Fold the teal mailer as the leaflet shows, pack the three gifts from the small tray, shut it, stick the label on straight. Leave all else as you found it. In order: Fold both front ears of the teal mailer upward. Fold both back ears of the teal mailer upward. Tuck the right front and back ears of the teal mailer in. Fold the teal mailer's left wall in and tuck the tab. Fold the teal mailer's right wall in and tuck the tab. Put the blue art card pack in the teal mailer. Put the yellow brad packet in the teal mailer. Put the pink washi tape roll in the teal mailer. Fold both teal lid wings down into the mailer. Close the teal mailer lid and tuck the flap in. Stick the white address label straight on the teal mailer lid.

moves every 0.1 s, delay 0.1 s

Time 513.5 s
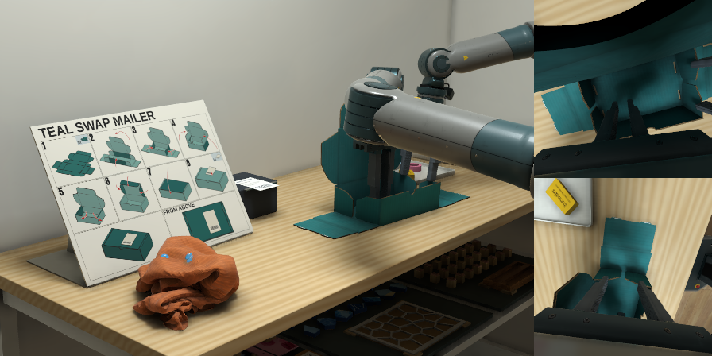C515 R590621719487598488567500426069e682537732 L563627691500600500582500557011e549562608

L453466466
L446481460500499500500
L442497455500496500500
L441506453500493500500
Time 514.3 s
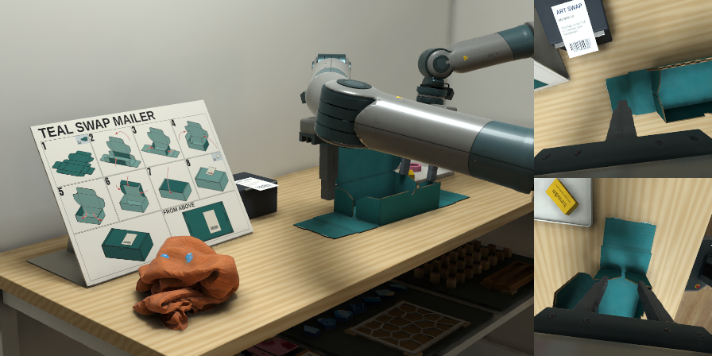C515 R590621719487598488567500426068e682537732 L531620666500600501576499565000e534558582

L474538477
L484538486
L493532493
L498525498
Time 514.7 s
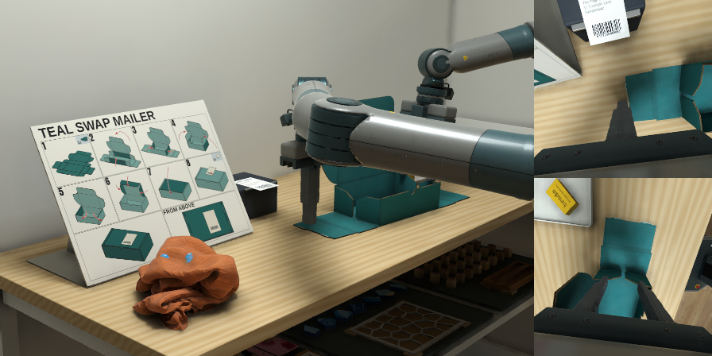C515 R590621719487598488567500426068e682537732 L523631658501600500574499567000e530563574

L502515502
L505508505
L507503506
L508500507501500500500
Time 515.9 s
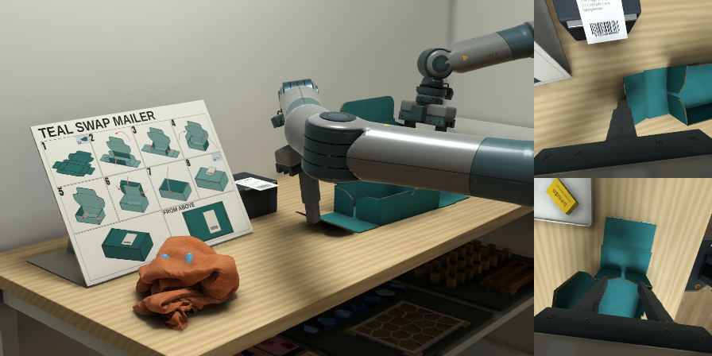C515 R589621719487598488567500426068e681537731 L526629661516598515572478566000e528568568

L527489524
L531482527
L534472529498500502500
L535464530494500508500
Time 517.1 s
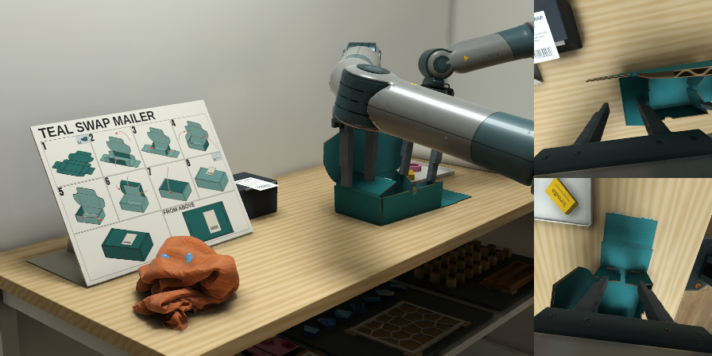C515 R589621719487598488567500426069e681537732 L551616684500600501574499567064e543553598

L506537505
L501534501500500500484
L497529497
L494523494500500500486
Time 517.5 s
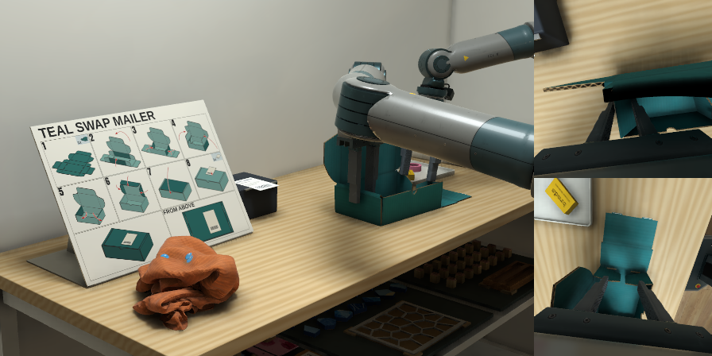C515 R589621719487598488567500426069e682537732 L553626686500600500574500567040e544559602

L492515493
L491508493499500500492
L492502493497500503500
L492498494494500506490
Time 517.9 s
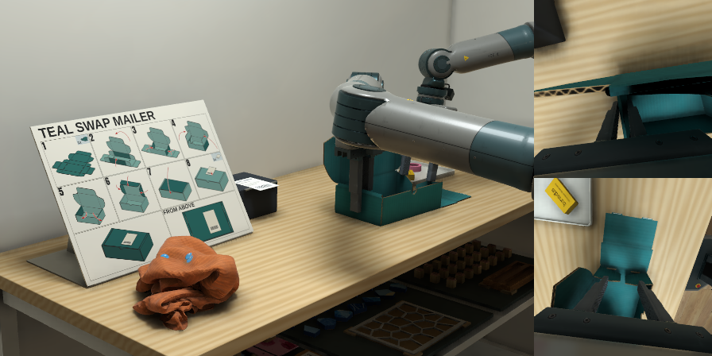C515 R589621719486598487567500426068e682537732 L552631685500600501574499567019e543562600

L494496495493500508500
L494496495493500508500
L494498495
R503511500 L494501495497500504497
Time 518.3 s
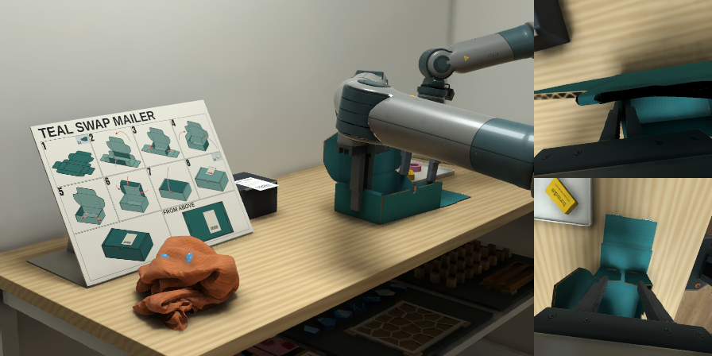C515 R589621719486598487567500426068e682537732 L552630684495600496574507567011e545560603

R504499498 L495502495498500503505
R506487494501500499472 L495503496
R511479486506500503500 L495502496
R512473477513498509460e524471493 L498500497498499502500
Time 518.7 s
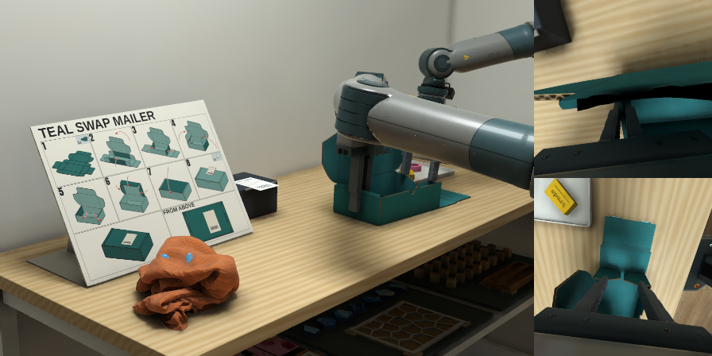C515 R590620718487598488567499426054e682537732 L550631684494600495574508567011e545560603

R507471466521486511500e514463486 L499499497
R497474458527474509488e495460479
R487477453531464506500e477461474
R480479451533459504491e468462470
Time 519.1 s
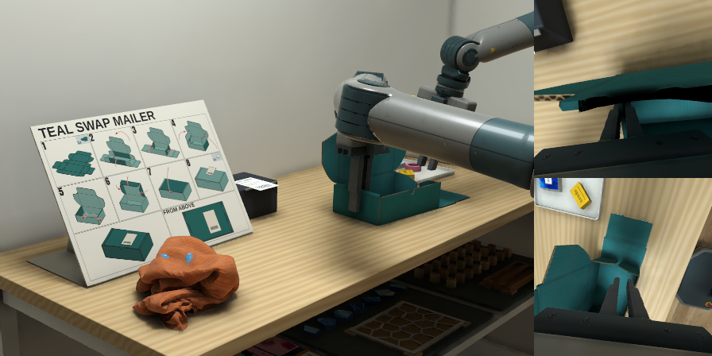C515 R592611709477597506576522440017e688527728 L551631684494600494574508567011e545560603

R479483451534457503500e464465468
R478486450534457503494e461469466
R476492450534457504500e457475466
R472498451534457504500e453482466
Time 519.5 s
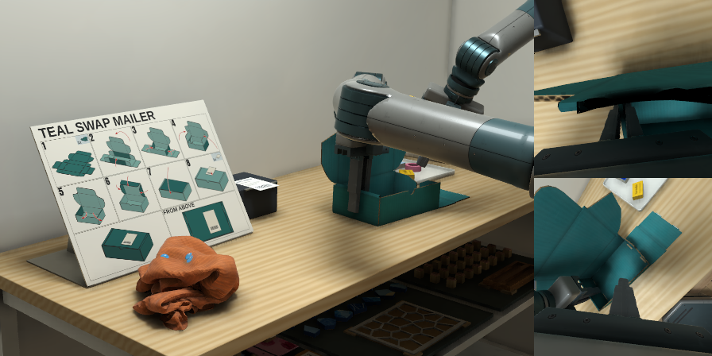C515 R586606694464589528591539491000e678515718 L550631684494600495574508567011e545560603

R468504454534457504500e450491468
R463509459534457504500e449499471
R459513466534457504500
R455516474532459504500
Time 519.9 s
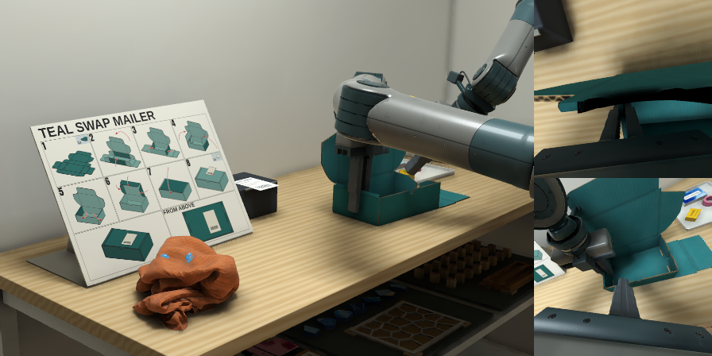C515 R576607680445574537581537547000e663510707 L550631684494600495574508567011e545560603

R454518485526467503500
R455518494518477502500e469529501
R467517500510487501500e478532508
R481518501e486532514 L500501498
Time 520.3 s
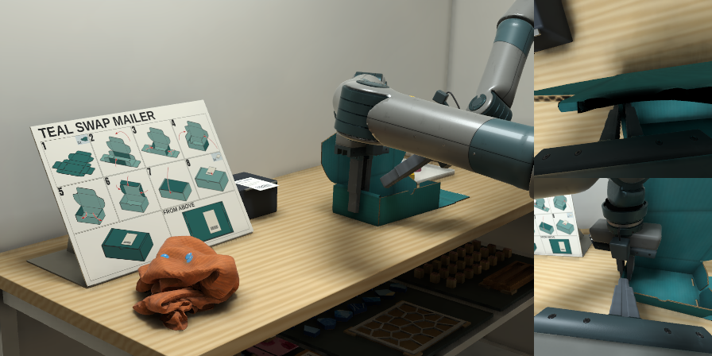C515 R562613675430563534558521579000e650515703 L550631684494600495574508567011e545560603

R493518501e490529513 L500503498
R499519500e491525510 L500506498
R501520499e491521507 L500508498
R501525499e490521506 L500511498
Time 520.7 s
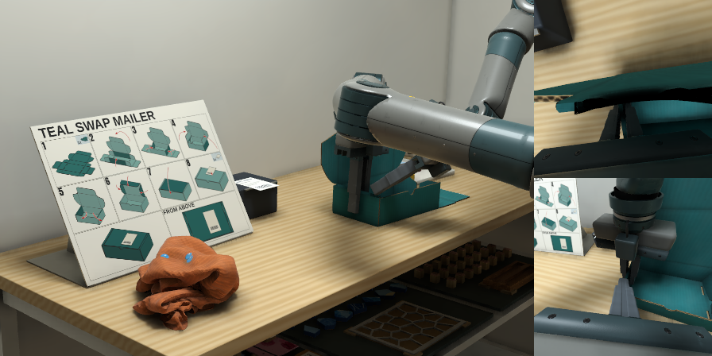C515 R558616675428560534555520581000e647523706 L550631684494600495574508567011e545561603

R501527499e490519504 L500513499
R500527499e491516503 L500513499
Re493513502
hold
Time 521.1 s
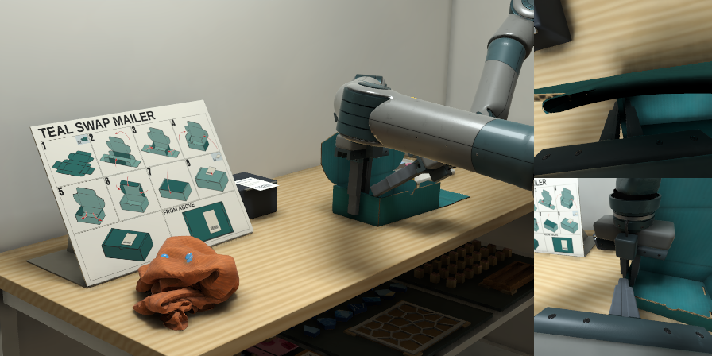C515 R558617675426557535554520582000e645526707 L550632684494600496574507567011e544562603

hold
R503507498
R509491499496500493500e515478497
R526481512493501487500e540461503
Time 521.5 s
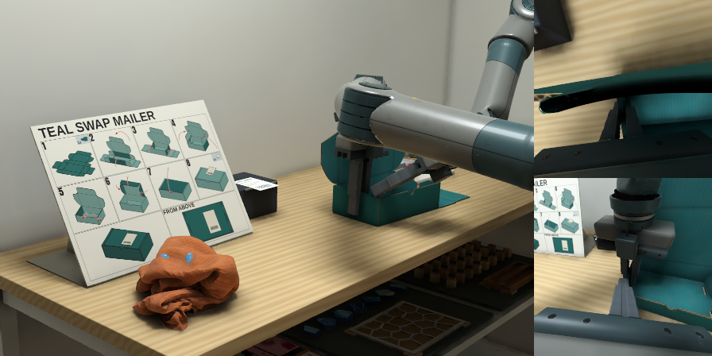C515 R559617674426558535554520582000e645526707 L550632684494600496574507567012e545562603

R546474529490502482500e567454513
R562474544487504478500e587464528
R569482553485504476500e592486538
R567491559484505475500e586506542
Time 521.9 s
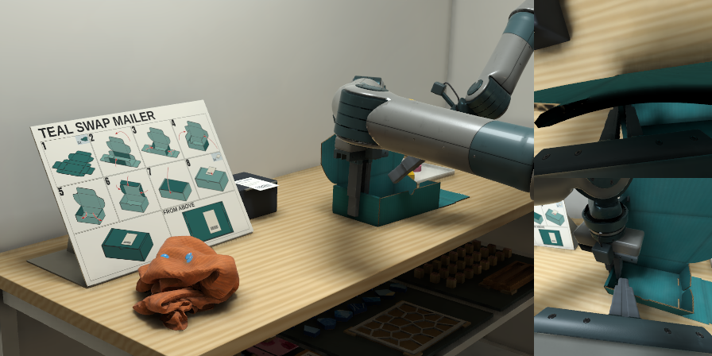C515 R572611684439573531560517579000e661515710 L550633684495600496574507567011e544562602

R563497563484504475500e577522542
R560501566484504475500e565532538
R557505569484504475500
R555509572484504474500
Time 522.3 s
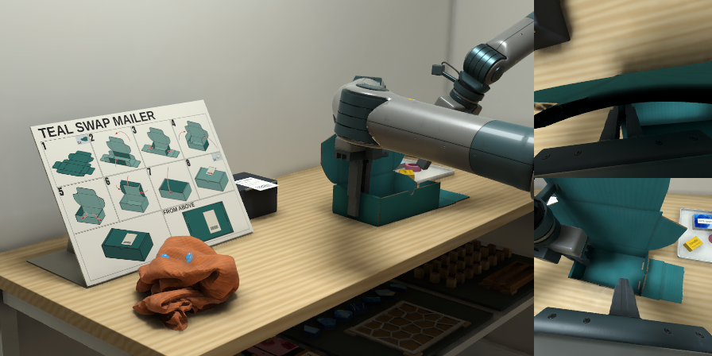C515 R590610704462591520567512573000e686519723 L550633684495600495574507567011e544562602

R553513573485504474500
R551518572486504475500
R549525570488504478500e505538518
R543536561491503484500
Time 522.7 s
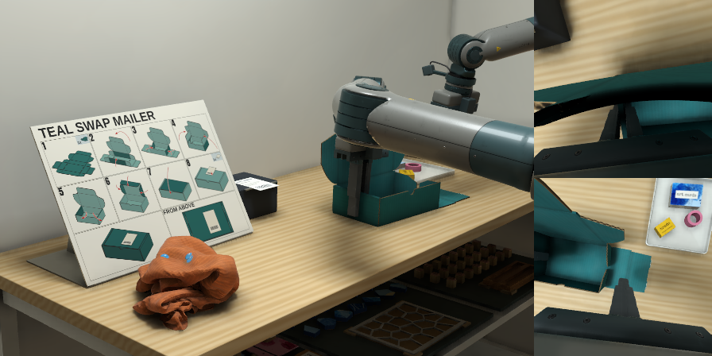C515 R606614728489599506572504569000e696529731 L550633684495600496574507567011e544562602

R535545550
R525549534
R515547521
R508538510
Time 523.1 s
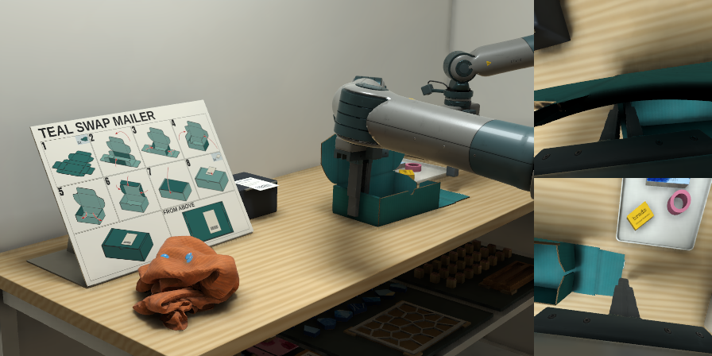C515 R616627743500600499574501567000e699541736 L550633684494600496574507567011e544562602

R503527504
R499516499
R495508495
R493503493e489499499 L500507498
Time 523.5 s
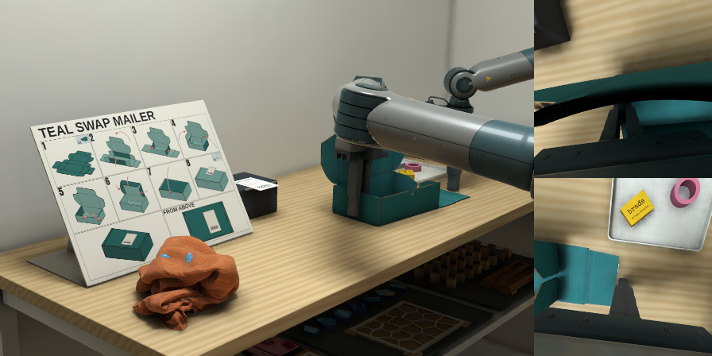C515 R617636745500600500574500567000e700546738 L550633684495600496574507567011e544562602

R492500492e490497498
R493495493498500503500e498498499
R494489494495500506500
R493483493491500510500
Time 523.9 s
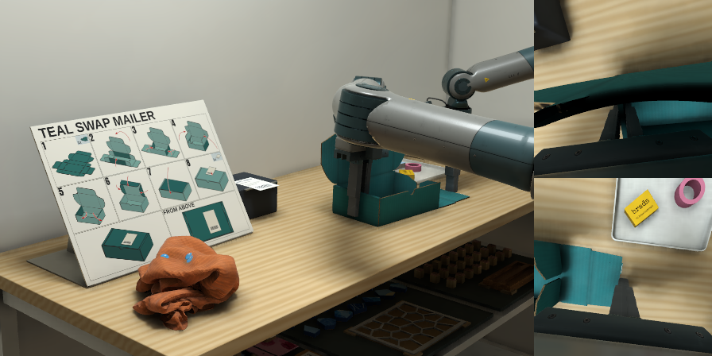C515 R616636743499600500574501567000e698545737 L550633684495600495574507567011e544562602

R491479491489500513500
R488479489487500515500
R486482487487499516500
R482488484488499515500
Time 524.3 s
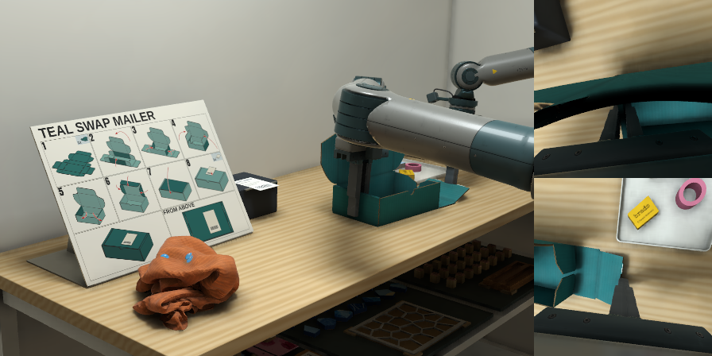C515 R615630742488599489573517566000e705547738 L550633684494600495574507567012e544562602

R478491481489499513500
R473488476
R470481474496500504500e482491498
R470470472502500498500
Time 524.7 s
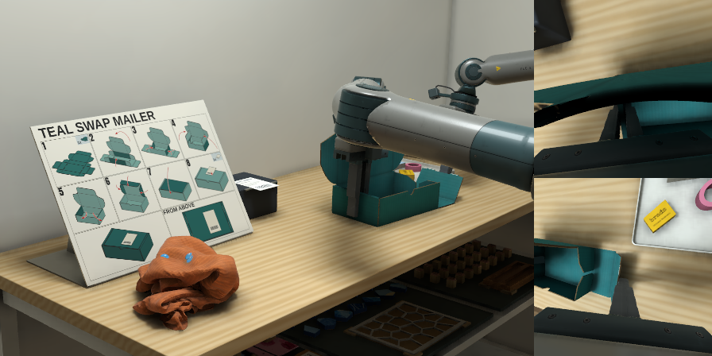C515 R608626737476595478570532564000e708551739 L550633683495600496574507567011e544562602

R467464470507500492500
R466466468511500488500
R466472469513500485520
R469480472514500484500
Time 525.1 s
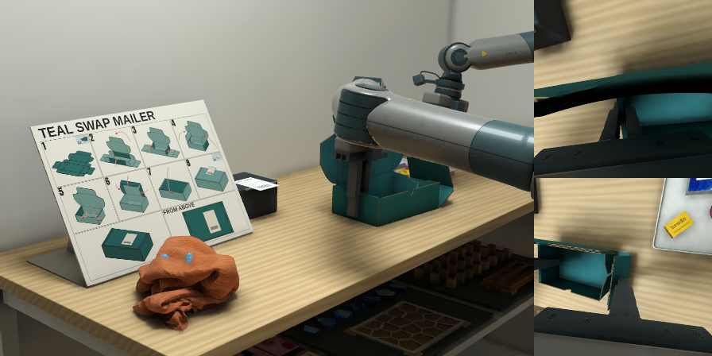C515 R598616728483597485572522566000e697542736 L550633683495600495574507567011e544562602

R473490475514500484540e430470471
R476504478511500488530e441483476
R479517480506500493524e455496484
R484529485
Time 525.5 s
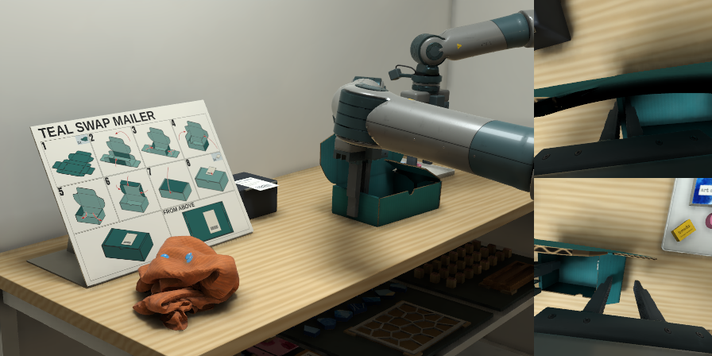C515 R590614720499600499574502567062e677532728 L550633683495600496574507567011e544562602

R488536489501500499490 L502506499497500503518
R494537494500500500500 L502501499
R499533498500500500486 L501489500499500502500
R504527501 L501474500503500497500
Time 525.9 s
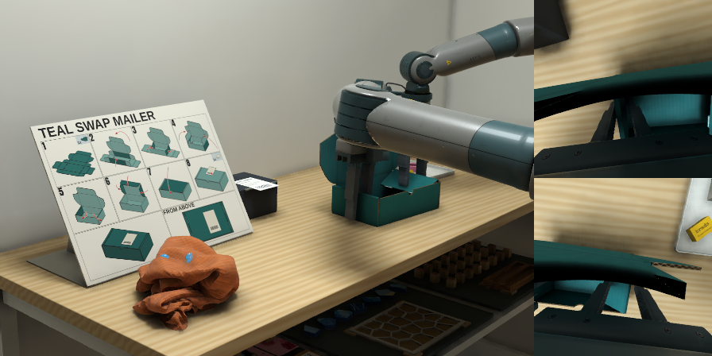C515 R586624717500600500574500567041e669535726 L550634684493600494574509567029e545562603

R507521504500500500486 L503459500507500493500
R508514505 L509443498507500492500
R508507505501500500490 L518434497506500495496
R506500504502500498492 L532441495510501501500
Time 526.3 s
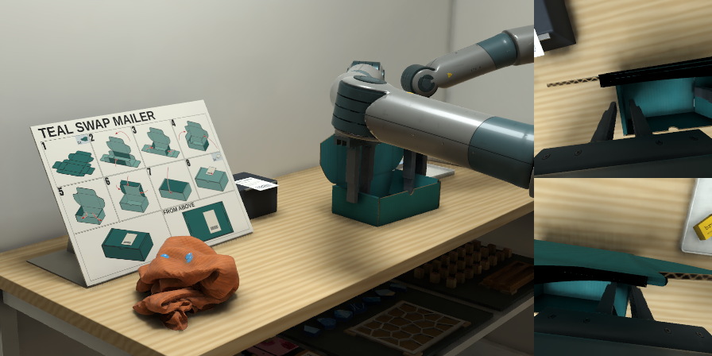C515 R588631718500600500574500567019e669539728 L551622684499600499574501567029e543558600

R505496503504500496500e489494493 L545455493516503506500
R503494502505500494491 L556471496524504510487
R502494500506500494500 L566482501531505512500
R502497500505500494500 L573491512536506514488
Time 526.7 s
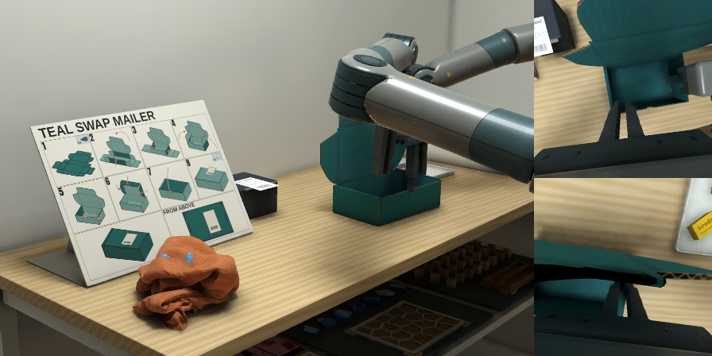C515 R589630719503600503574496567013e668537727 L565608683492598517576495565012e541549593

R502501500504500496495 L577498525538507515500
R501503501 L574504538539508515500
R501505500 L566512547539508514500
L553516552534507512500
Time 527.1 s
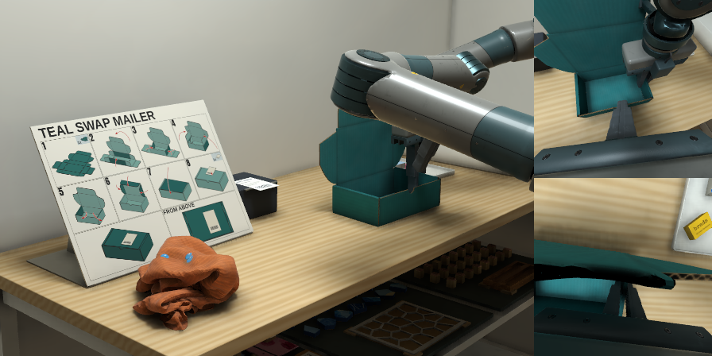C515 R589630719506600505574492567011e666536726 L587608692477581554582486556000e542547593

R501503500 L534518552525505507500
R501502499502500497506 L517516545515503504500
L506517529
R501503499 L500517514
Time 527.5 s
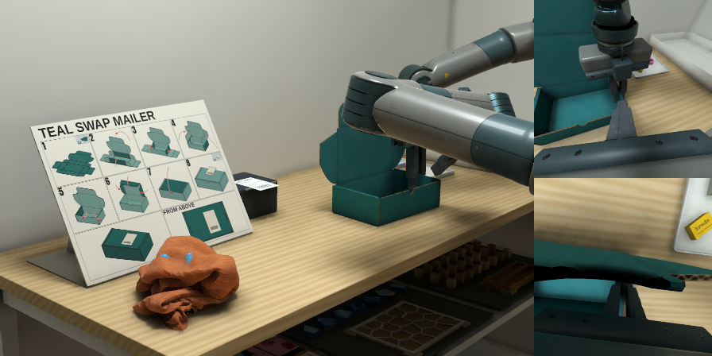C515 R589631720506600506574492567011e666537726 L598613708474562574586480547000e548557606

R501504499 L499519504
R501507499 L499518500
R501507499 L500520499
R501510499 L500523499
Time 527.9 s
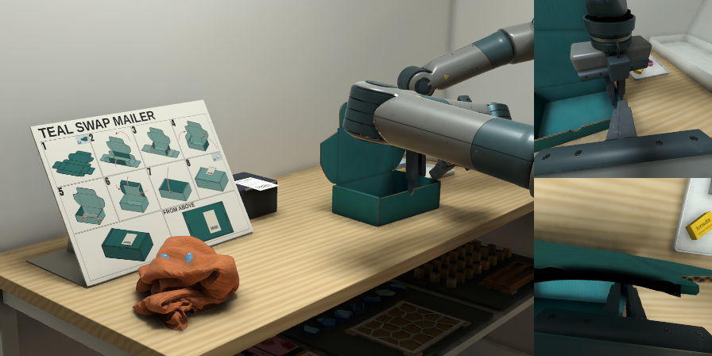C515 R589631720506600506574492567012e666537726 L597616710474559576586480546000e549561608

R501512499 L500524500
R500512499501500498504 L500525500
hold
hold
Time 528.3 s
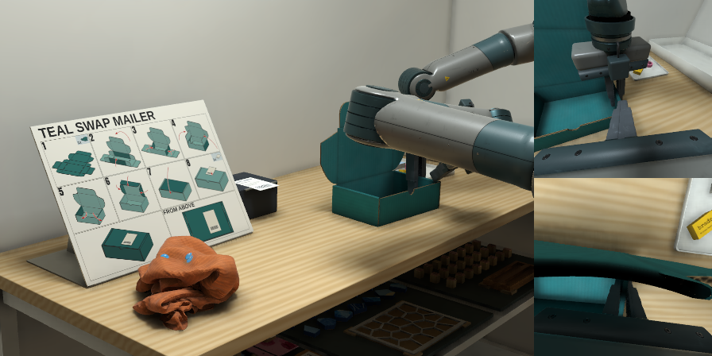C515 R589632720505600505574493567012e665538726 L598617710473557578587479545000e549564609

hold
hold
hold
R501503499502500497519 L500505498
R500496499 L498489494e499478495
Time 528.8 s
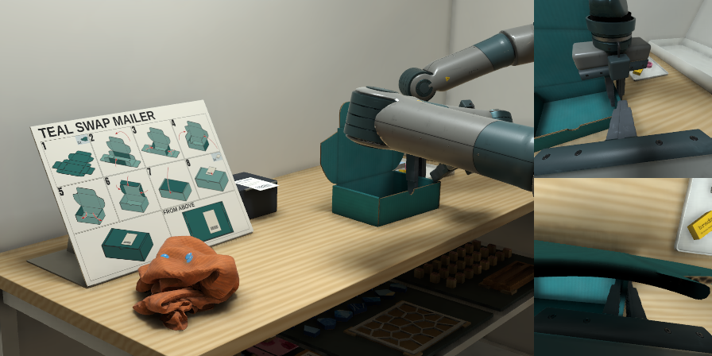C515 R589632720505600505574493567011e666539726 L598617710473556578587479545000e549564609

R499478499498500502500 L483475484e490470480
R501458499495500507500 L465463473
R508440501494500508500e532479505 L448461460
R514430508e533475502 L438470453498498499500
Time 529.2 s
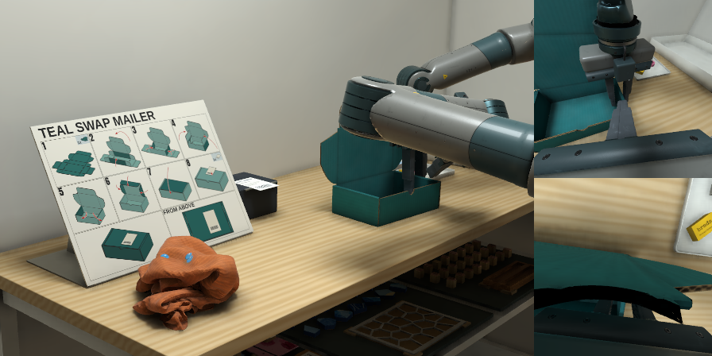C515 R589629720504600504574494567030e667537726 L594613707474560575586480546000e546557604

R523434525501499504500e539475502 L433480452494488492500
R531444542505499505500e548483505 L433485452489476484510
R535460560508499507500e552492509 L437488453485465477506
R531472571509498509508e548501510 L440489452483460474511
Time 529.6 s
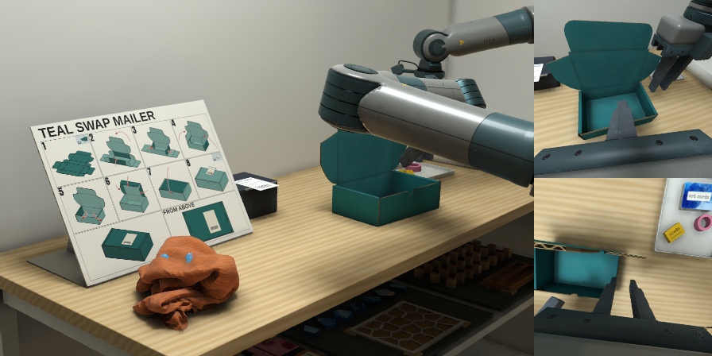C515 R594609726498600502574500568030e681529728 L574605692471565570580476555000e536551584

R516487578510498509500 L440489452482457472500
R499500581510498509533 L439490452481456472507
R484511581511498509500 L436491454481456472500
R476519580511498509530 L435492457481457472507
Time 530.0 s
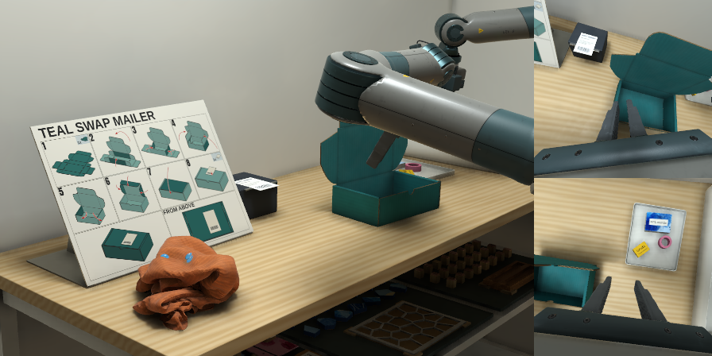C515 R601603749488599511572501569068e693530731 L555601677468585543540471587018e534545575

R471523579512498509500e477527507 L436493462482458473500
R470526577512499509510e472529506 L438495466483460474505
R471526574511499509500e469531505 L444497471485465477500
R474524570509499508500 L452498476488470481500
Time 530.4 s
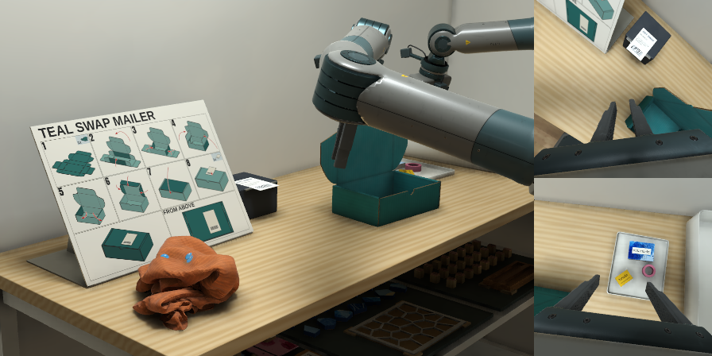C515 R592609774478595521571501571107e688538734 L535599665484598513490485598030e533545572

R479520562507499506500 L469498484492480488500
R484516552 L483498491496489494500
R490510534 L494499495
hold
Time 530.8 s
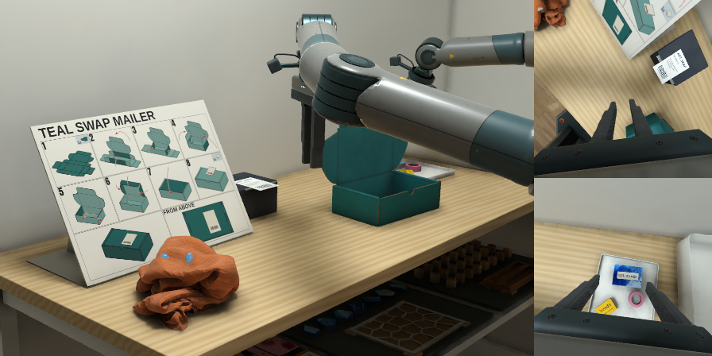C515 R585616794472592527570500571107e679548734 L523599659500600501463499593030e534546575

hold
R499500500
hold
hold
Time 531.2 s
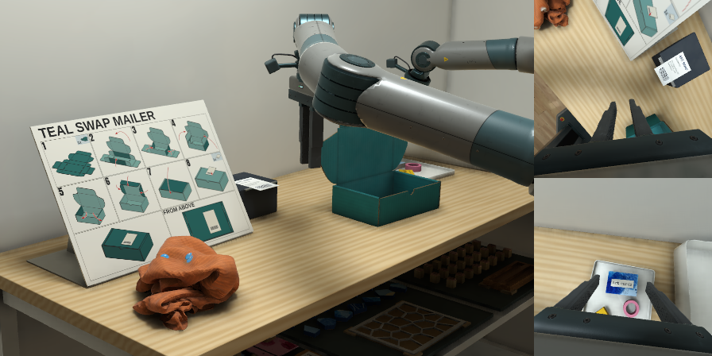C515 R583618799471591528570500571107e676551734 L523599658500600500462500592030e534546575

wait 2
R500498498 L501499499
R501497497 L501498499
R501496497
hold
